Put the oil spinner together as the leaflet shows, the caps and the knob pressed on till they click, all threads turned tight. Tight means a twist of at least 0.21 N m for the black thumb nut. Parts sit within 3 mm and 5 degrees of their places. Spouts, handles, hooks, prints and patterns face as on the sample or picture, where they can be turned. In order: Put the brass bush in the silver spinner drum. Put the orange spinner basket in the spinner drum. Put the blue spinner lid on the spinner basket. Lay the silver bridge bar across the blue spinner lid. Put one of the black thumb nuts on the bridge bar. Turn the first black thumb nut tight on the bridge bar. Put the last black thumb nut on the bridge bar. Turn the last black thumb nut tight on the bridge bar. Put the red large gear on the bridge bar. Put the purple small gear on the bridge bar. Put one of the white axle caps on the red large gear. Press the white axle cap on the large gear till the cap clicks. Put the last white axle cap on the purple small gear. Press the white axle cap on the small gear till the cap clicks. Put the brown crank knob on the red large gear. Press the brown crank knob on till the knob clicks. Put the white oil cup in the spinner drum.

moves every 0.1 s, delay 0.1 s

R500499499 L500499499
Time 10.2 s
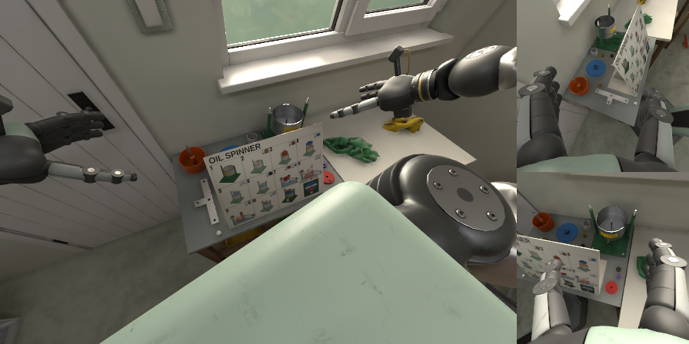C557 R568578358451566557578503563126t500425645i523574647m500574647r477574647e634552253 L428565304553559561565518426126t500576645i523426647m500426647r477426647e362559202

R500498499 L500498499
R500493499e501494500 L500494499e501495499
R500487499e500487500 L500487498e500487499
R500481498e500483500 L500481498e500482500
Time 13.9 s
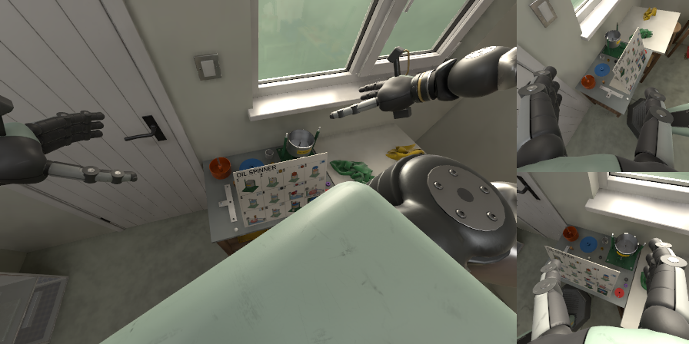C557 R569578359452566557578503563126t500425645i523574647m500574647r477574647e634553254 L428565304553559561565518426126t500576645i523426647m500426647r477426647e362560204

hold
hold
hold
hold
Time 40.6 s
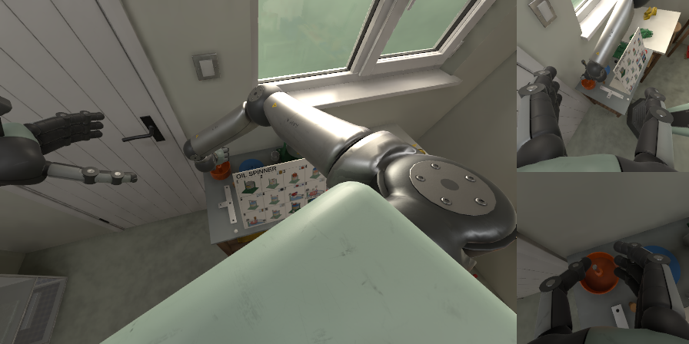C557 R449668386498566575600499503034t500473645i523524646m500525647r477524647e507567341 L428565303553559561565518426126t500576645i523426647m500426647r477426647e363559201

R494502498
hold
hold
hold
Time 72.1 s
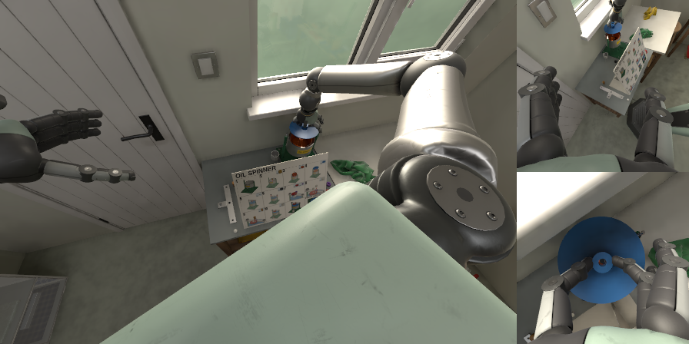C557 R559648417519588543596492474025t500478644i523578645m500520646r477578645e594550340 L428564303553559561565518426126t500576645i523426647m500426647r477426647e362559201

R500504499
R500504499
R500504498
R500504498
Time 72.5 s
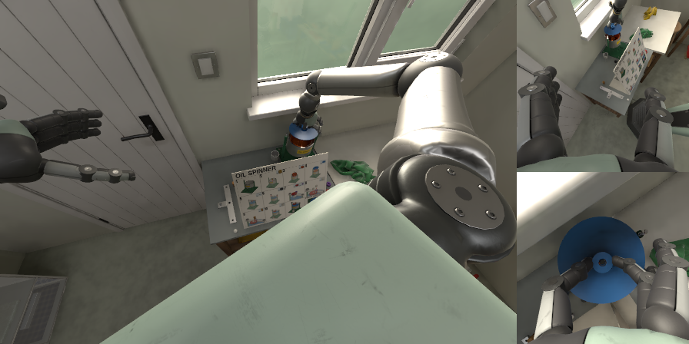C557 R559651417519588543596492474025t500478644i523578645m500520646r477578645e593551341 L428564303553559561565518426126t500576645i523426647m500426647r477426647e362559201

R500504499
R500504499
R499504498
R499504498
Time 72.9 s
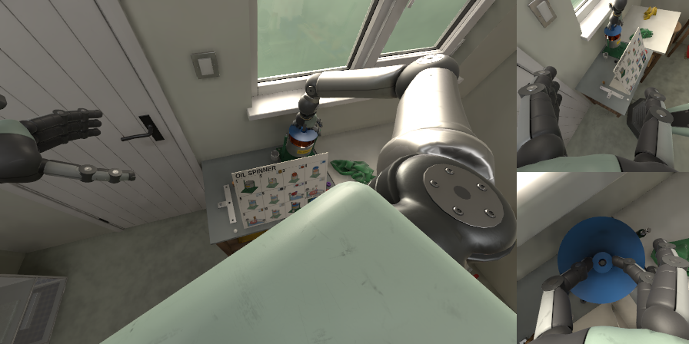C557 R559653417519588543596492474025t500478644i523578645m500520646r477578645e592552341 L428564303553559561565518426126t500576645i523426647m500426647r477426647e362559201

R500504499
R500504499
R500504499
R500504499
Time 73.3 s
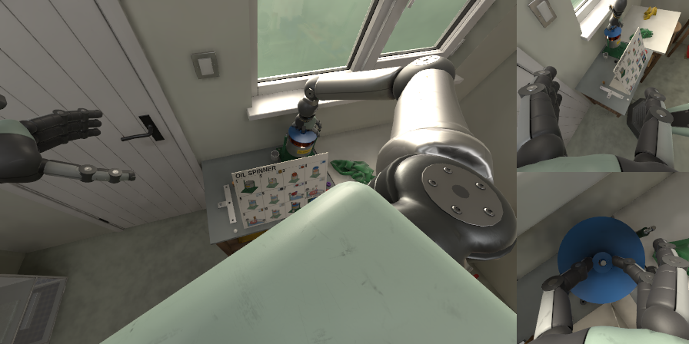C557 R559656417519588543596492474025t500478644i523578645m500520646r477578645e591553342 L428564303553559561565518426126t500576645i523426647m500426647r477426647e362559201

R500504499
R500504498
R500504498
R500504498
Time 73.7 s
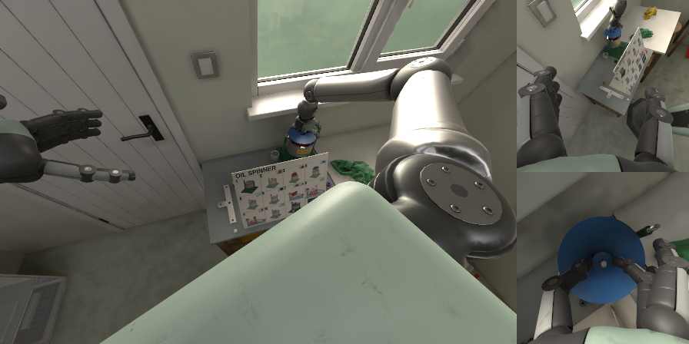C557 R559659417519588543596492474025t500478644i523578645m500520646r477578645e591554342 L428564303553559561565518426126t500576645i523426647m500426647r477426647e362559201

R500504499
R500504499
R500504499
R500504499
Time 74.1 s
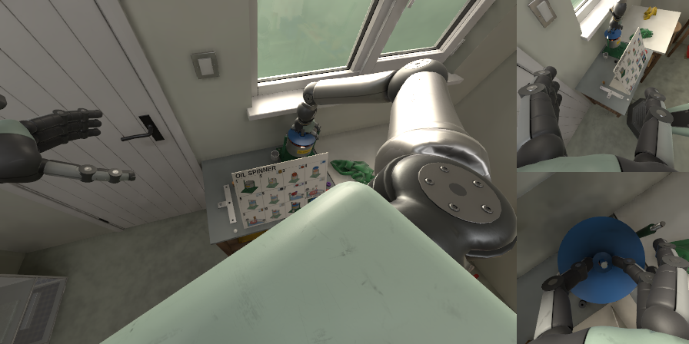C557 R559661417519588543596492474025t500478644i523578645m500520646r477578645e590555342 L428564303553559561565518426126t500576645i523426647m500426647r477426647e362559201

R500504498
R500504498
R500504499
R500504499e495499503
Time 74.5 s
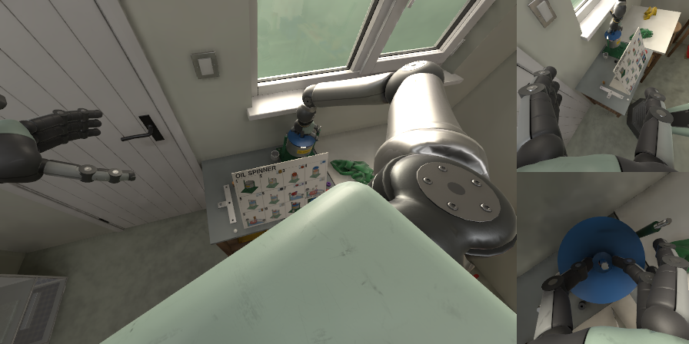C557 R559663417519588543596492474025t500478644i523578645m500520646r477578645e589556343 L428564303553559561565518426126t500576645i523426647m500426647r477426647e362559201

R500504499
R500503499
R500504498
R500498499
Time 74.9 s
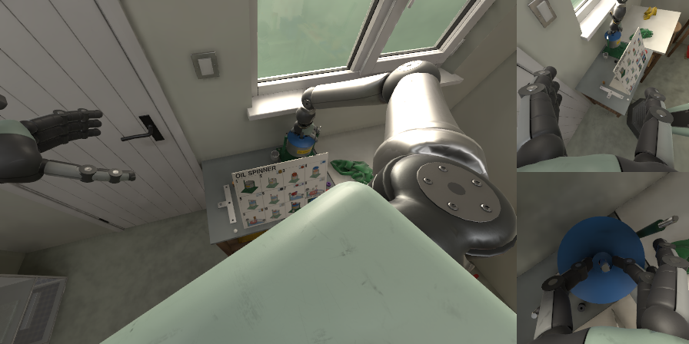C557 R559665418519588543596493474025t500478644i523578645m500520646r477578645e588556343 L428564303553559561565518426126t500576645i523426647m500426647r477426647e362559201

R500498499
hold
hold
hold
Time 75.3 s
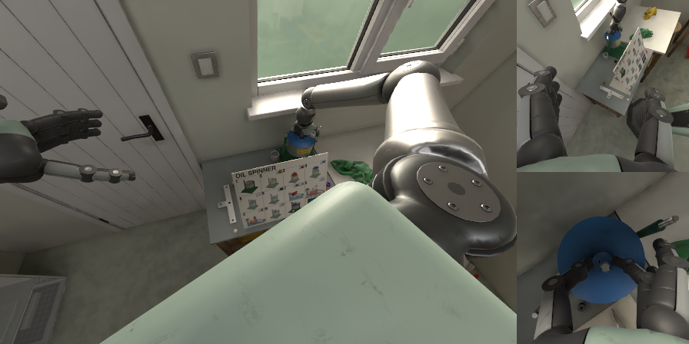C557 R559665417519588543596492474025t500478644i523578645m500520646r477578645e588556343 L428564303553559561565518426126t500576645i523426647m500426647r477426647e362559201

hold
hold
R500499497
R500500496
R501500496
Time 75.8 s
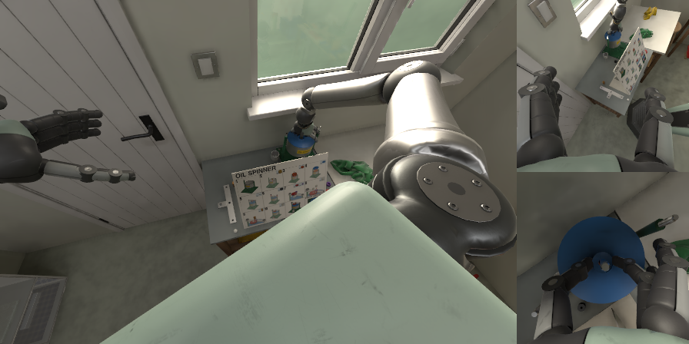C557 R559665417519588543596493474025t500478644i523578645m500520646r477578645e588556343 L428564303553559561565518426126t500576645i523426647m500426647r477426647e362559201

R503500498
R504500500
R503500502
R500500502
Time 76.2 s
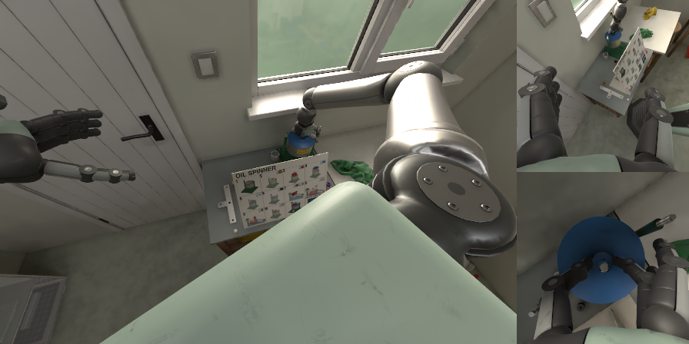C557 R560665417519588543596493474025t500478644i523578645m500520646r477578645e589556343 L428564303553559561565518426126t500576645i523426647m500426647r477426647e362559202

R498500502
R496500501
R495500500
R496500498
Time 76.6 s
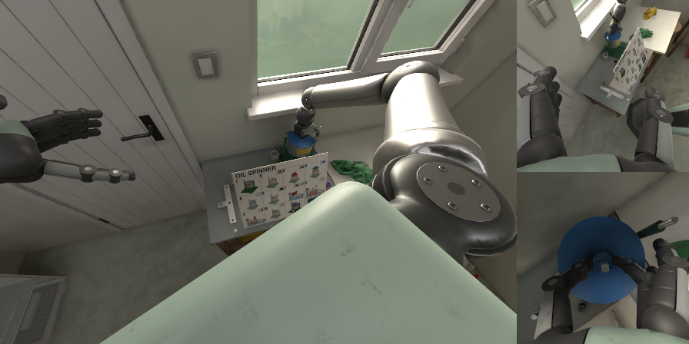C557 R559665418519588543596492474025t500478644i523578645m500520646r477578645e588556344 L428564303553559561565518426126t500576645i523426647m500426647r477426647e362559202

R497500497
R500500497
R502500498
hold
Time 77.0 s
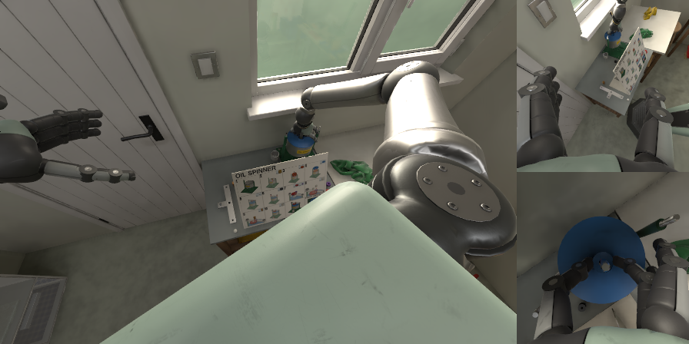C557 R558665417519588543596493473025t500478644i523578645m500520646r477578645e588556344 L428564303553559561565518426126t500576645i523426647m500426647r477426647e362559202

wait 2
Rt500508498m500487496
R501500499t500501500m500499500
Rt500499500m500501500
hold
Rt500499500m500500499
Rt500499500m500501500
